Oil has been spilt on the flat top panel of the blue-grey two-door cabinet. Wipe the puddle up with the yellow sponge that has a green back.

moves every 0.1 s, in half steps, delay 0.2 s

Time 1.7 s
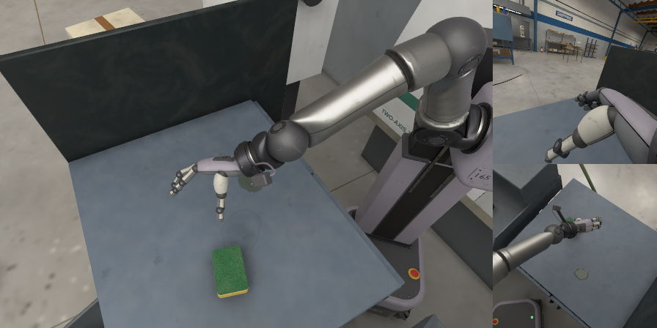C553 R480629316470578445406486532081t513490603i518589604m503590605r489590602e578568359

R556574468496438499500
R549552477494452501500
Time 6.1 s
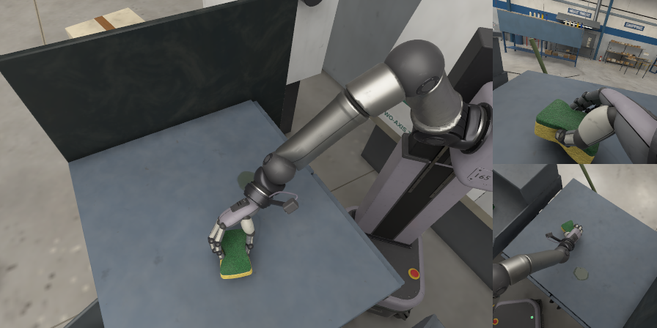C553 R497654314497577436402486488041t514512605i518566605m503567605r489565603e574572357

R539518622502534501500m500499500
R532514599502528501500t499504500i500499500
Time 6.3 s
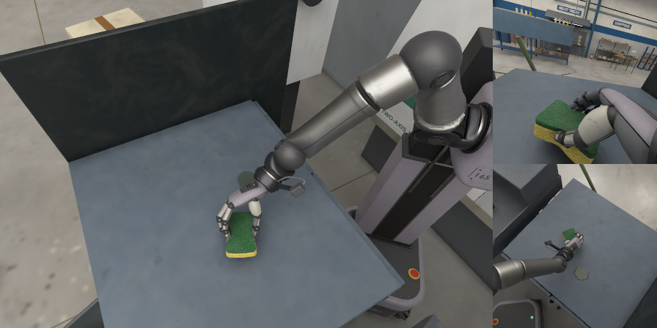C553 R500655325490577437401487499043t513511605i518566605m503567605r489564603e577571354

R522510566500518500500
R512506533500510500500t499504500
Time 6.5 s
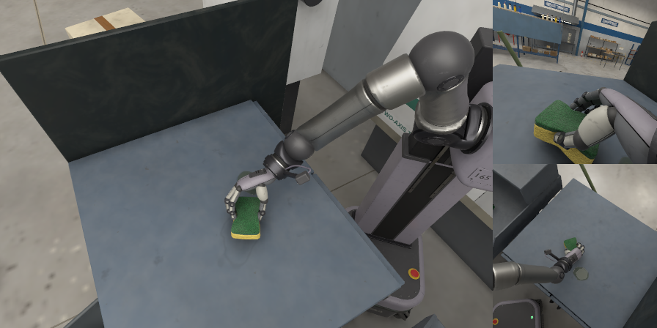C553 R503657335484577438401486508045t513509604i518566605m503567605r489564603e579570353

R506502512i500499500
hold
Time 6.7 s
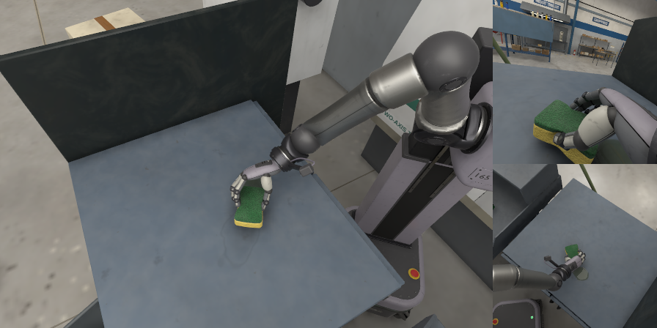C553 R504657341481577439402486513046t513508605i518566605m503567605r489564603e579570353

hold
R504512508
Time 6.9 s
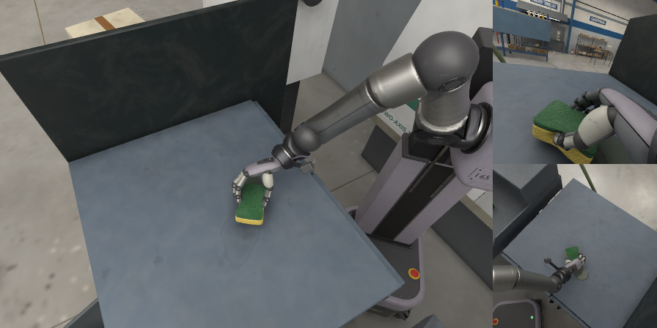C553 R504658341480577439402486514046t513508605i518566605m503567605r489564603e579570353

R505526519i500499500
R509530537
